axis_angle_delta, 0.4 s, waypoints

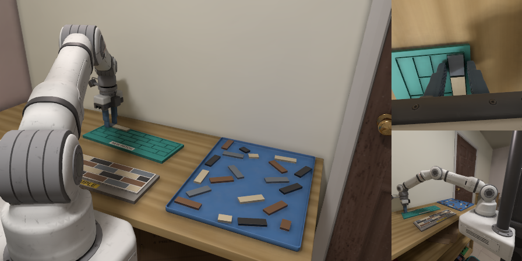R 698 357 27, 1 0 -100, 99 -10 1, 31. Base. Camera -263 -399 549, 84 34 -42, 39 -92 4

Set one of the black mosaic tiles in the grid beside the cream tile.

position: 0.0 -0.3 1.3; rotation: -0.02 0.03 -1.00 1.0
base: 0.0 0.0 0.0
